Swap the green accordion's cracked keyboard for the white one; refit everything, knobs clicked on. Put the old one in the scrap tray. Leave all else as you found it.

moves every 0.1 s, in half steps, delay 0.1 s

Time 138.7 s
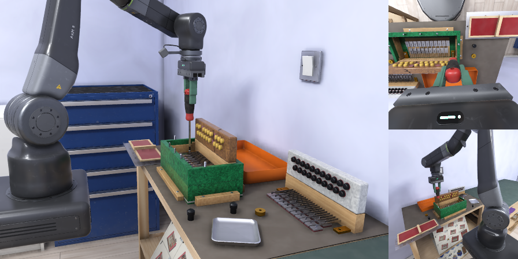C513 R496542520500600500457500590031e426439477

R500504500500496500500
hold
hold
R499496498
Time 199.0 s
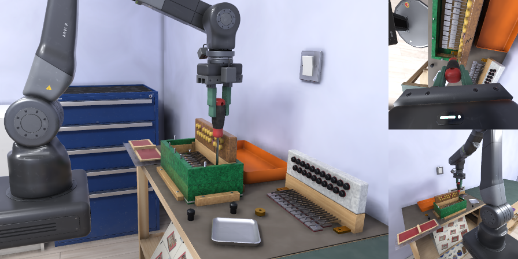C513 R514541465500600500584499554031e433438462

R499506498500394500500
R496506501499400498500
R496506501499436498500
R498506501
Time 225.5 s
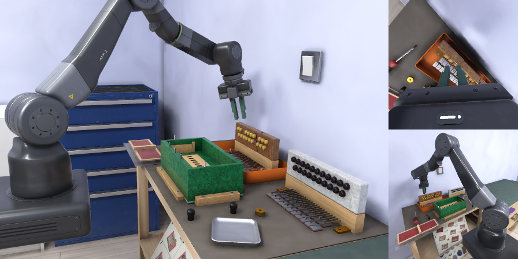C513 R541560550524597507594479472016e456462503

R485498518474410484500
R483498517471410484500
R484498516473410482500
R484498516473410482500
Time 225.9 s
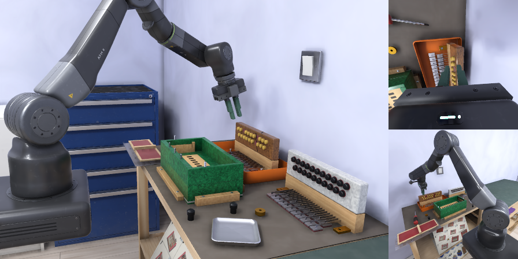C513 R538560554531595507585469542016e452460504

R486504515473410482500
R488512514473410482500
R489528512470412482500
R489548512467414481500
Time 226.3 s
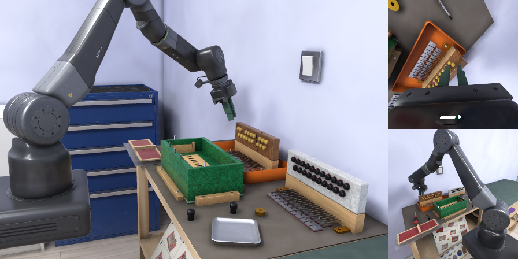C513 R535561557537592511542473587016e450459505

R493574507467416481500
R498590501469422480500
R502580499481450487500
R502556499492478496500
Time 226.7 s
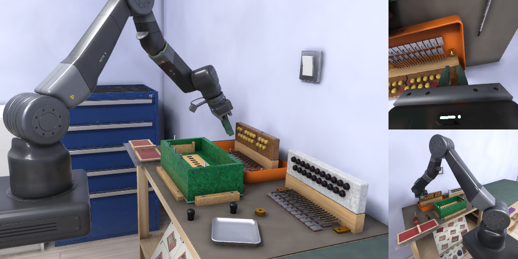C513 R534577559542590514478496598016e453464510

R500526497499494498500
R500506497
hold
R499498498
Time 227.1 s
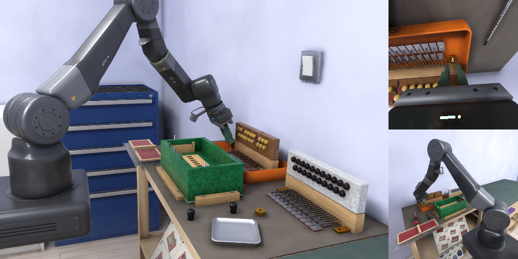C513 R535584559543589515469500595016e455468513

hold
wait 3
R500508497
R502516499
R503520500
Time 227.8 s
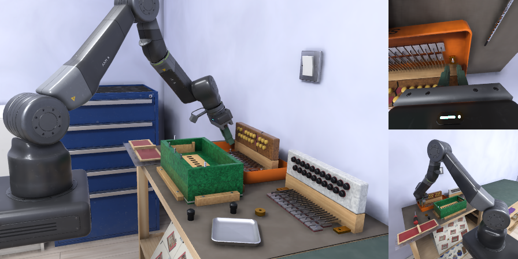C513 R535586559543589515469499595016e456469513

R503520500
R502522499
R502520499
hold
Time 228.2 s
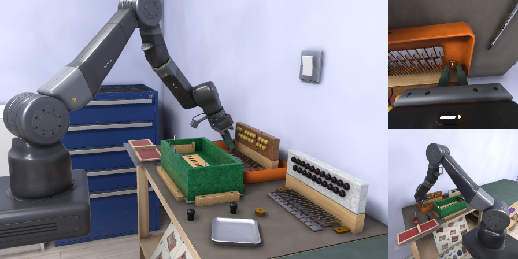C513 R536591560543589515469499595016e458472515

R499502498
R499498498
R499498498500500500483
hold
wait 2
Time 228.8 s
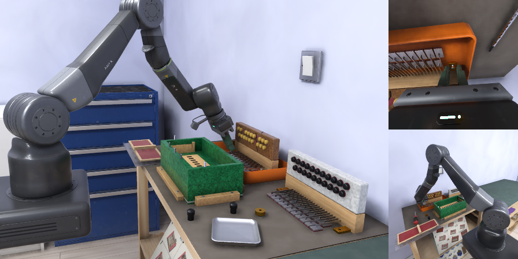C513 R536592560543589514469500595016e459473516

hold
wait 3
R499490498
R498478497
R494464495
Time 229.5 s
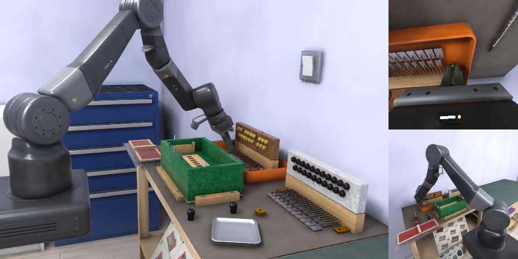C513 R536592560543589514469500595007e458473516

R488456489
R485452469500502500500
R486454442500506500500
R487456409500510500500
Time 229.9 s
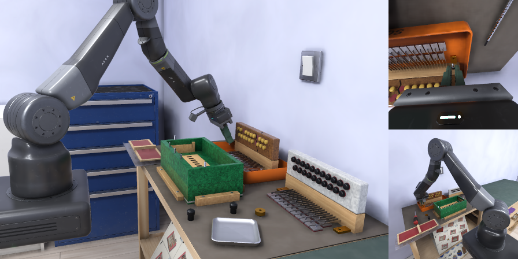C513 R534583557543589514469500595007e455466511

R491460386500512500500
R500466375500514500500
R508474372498516501500
R517484371498516501500
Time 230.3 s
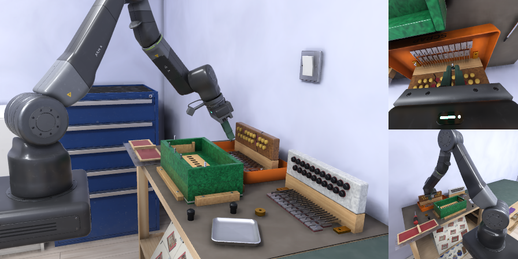C513 R533574534545589511478499598007e451456498

R525492372500514500500
R534502375500516500500
R542512380499516498500
R550524384497514500500
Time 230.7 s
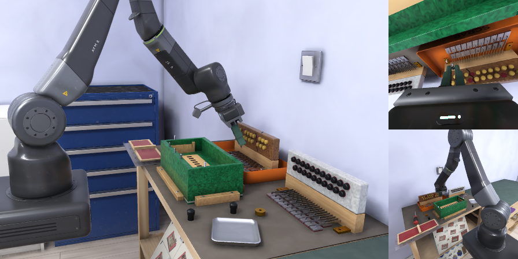C513 R538572510545589507488499599007e454452485

R558532391498514501500
R560540404500514500500
R554544418499512498500
R539540441499508498500
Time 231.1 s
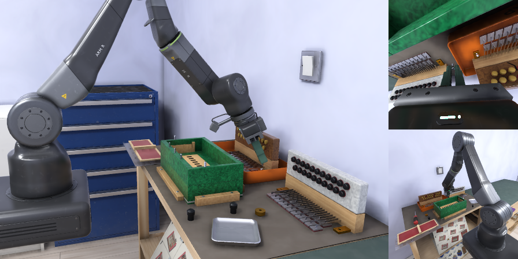C513 R550578485545589501499499600008e466458477

R525532466499504498500
R510518486
hold
R498498501
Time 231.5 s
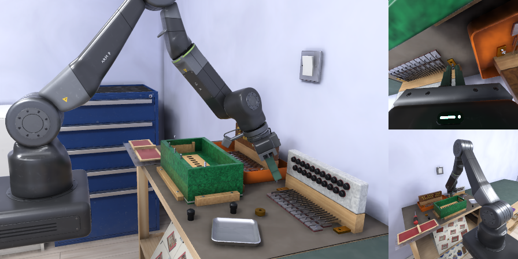C513 R558587474545589498504500600008e474463474

hold
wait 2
R498498501
R500498503
hold
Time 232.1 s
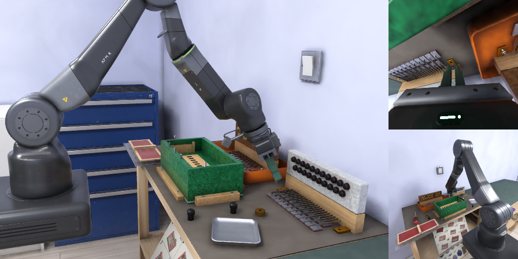C513 R558587474545589498504500600008e474463474

hold
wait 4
R499500498
R502502496
R505504497
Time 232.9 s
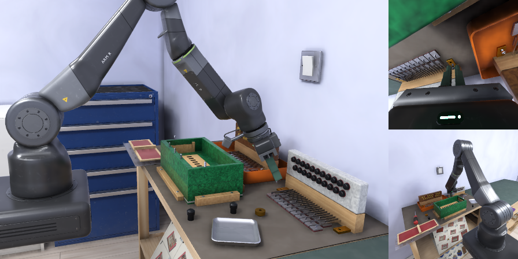C513 R558587475545589498504500600008e474464474

R505504497
R505504497
R507504495
R507504495
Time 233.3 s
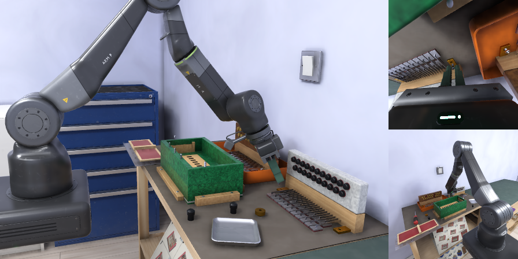C513 R560589474545589498504500600008e475465474

R504504495
R502504496
R502506499
R500508500
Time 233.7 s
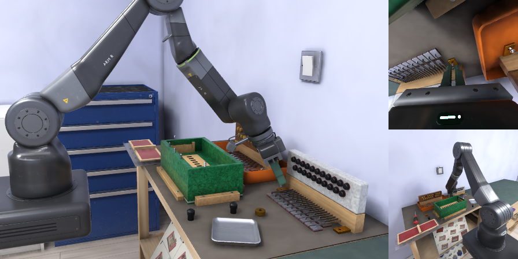C513 R561590473545589498504500600008e477466474

R497508500
R497508500
R497508500
R497506500
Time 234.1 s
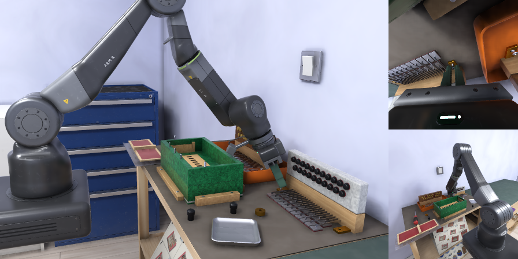C513 R561592473545589498504500600008e478467474

hold
hold
hold
R500498500500500500510
R500498500500500500509
